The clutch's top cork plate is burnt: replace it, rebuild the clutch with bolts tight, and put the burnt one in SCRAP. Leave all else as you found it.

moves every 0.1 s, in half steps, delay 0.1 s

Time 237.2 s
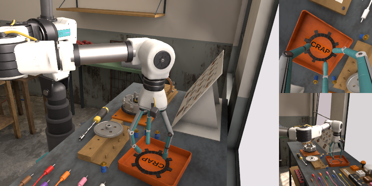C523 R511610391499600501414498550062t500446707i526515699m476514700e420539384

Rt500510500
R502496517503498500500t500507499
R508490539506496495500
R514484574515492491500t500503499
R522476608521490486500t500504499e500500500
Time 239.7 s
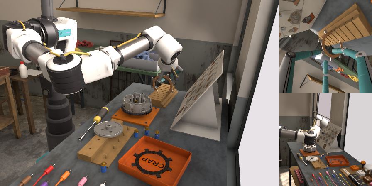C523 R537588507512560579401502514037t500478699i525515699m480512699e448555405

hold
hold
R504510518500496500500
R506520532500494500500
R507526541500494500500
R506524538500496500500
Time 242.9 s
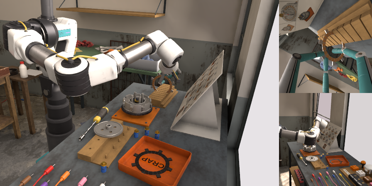C523 R538592513510559580401502511022t500490700i525515699m489508701e452559409

Rm504493498
hold
R499500502
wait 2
R499496502
R498492503
R499484504
R499476504e501486498
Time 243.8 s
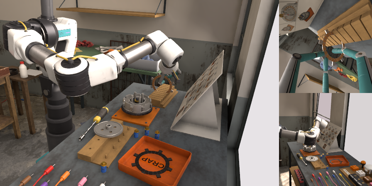C523 R538592513510559580401502511022t500490700i525515699m489507701e452559409

R499466504e504478498
R499462502
R499458502
R499460502
R498468503
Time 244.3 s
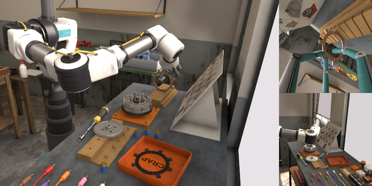C523 R538586513510559580401502511022t500490700i525515699m489507701e452555409

R498478503
R499486504
hold
hold
hold
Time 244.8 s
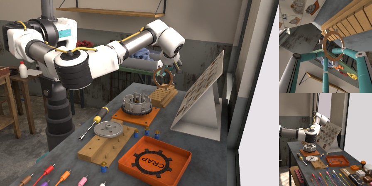C523 R538582513510559580401502511022t500490700i525515699m488507701e453553409

R499498502
hold
R496498502497500498500
R493496502494500495500
R488494503486498489500
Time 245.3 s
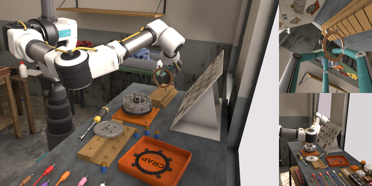C523 R538582513510560580401503511022t500490700i525515699m488507701e453553409

R482492501481498483500
R479492501476498479500e485464481
R476492502474498475500
R474490500474498475500
R473492502474498472500
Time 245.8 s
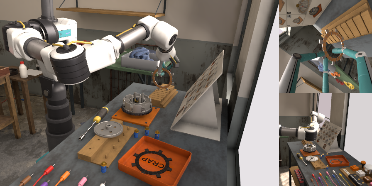C523 R535581512516567572401515508022t500490700i525515699m488507701e451547406

R476494502477498474500
R480494503482498478500
R485500503487498485500
R492506504
R496512502
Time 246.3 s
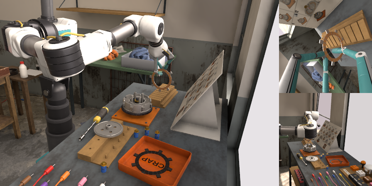C523 R532581511527574562405532504022t500490700i525515699m488507701e448542403

R499512502
R503510510
R510506526
R517508541e526498528
R520512549
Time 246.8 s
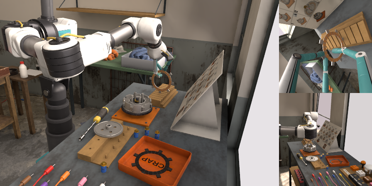C523 R532583512528574561406534503022t500490700i525515699m488507701e448543403

R521518552
R520522549
R520526549
R520530546
R519530545
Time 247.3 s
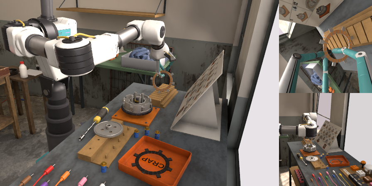C523 R536587521528574561406533503022t500490700i525515699m488507701e454544410

R517532543
R513528535
R508518522
hold
hold
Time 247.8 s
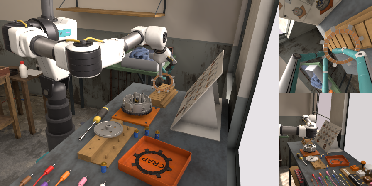C523 R540593529528574561406533503022t500490700i525515699m488507701e459547416

hold
Rt500502499i498498501m506497498
hold
Rt500504499m506496498
Rt500505499i498499501m505494498
Ri498499501m504493498
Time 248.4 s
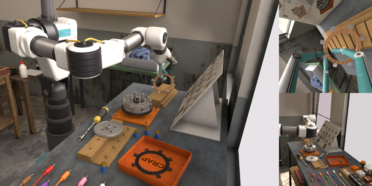C523 R540593529528574561406534503021t500490700i523513700m489508701e459548416

Ri498499501
Rt500505498i497499501m504493498
hold
R499498504
hold
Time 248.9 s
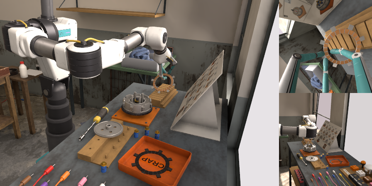C523 R540593529528574561406534503018t500491700i520512702m488508701e459548416

hold
Rt500501500i491494498m503498499
Rt500501500
Rt500501500i492495498
Rt500504498m506495497
